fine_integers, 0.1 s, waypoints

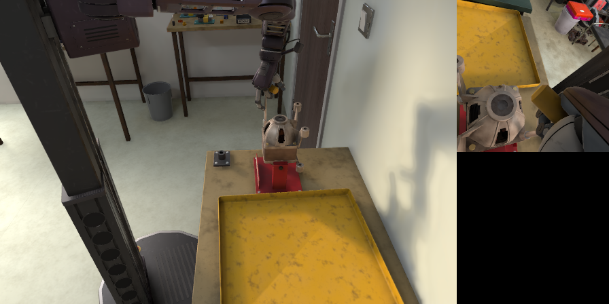R 478 -53 272, 36 3 -93, -86 -39 -34, 55, tips 11 -11 103, 17 34 55, 4 81 105, -8 29 51, -16 27 51. Base. Camera 53 -822 767, 26 74 -62, 93 -36 -4
47780,-5287,27152,-24080,15910,-4193,5543,1139,-1052,10304,1654,3394,5458,351,8109,10517,-808,2947,5148,-1646,2727,5075,0,0,0

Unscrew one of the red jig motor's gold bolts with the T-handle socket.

47584,-4138,27152,-26754,9407,-3186,5672,1147,-1031,10266,1665,3606,5170,347,8142,10525,-820,3245,4961,-1516,2727,4978,-26,-38,4
